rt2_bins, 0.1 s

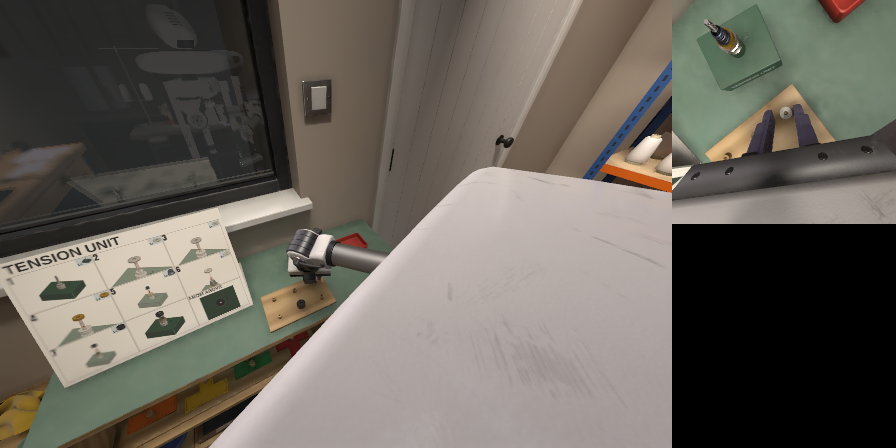R 564 -356 50, 25 -28 -93, -74 -67 0, 27. Base. Camera 225 -66 609, 50 -60 -62, -76 -64 0

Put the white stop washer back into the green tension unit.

0 127 128 121 128 128 128 192 128 128 128
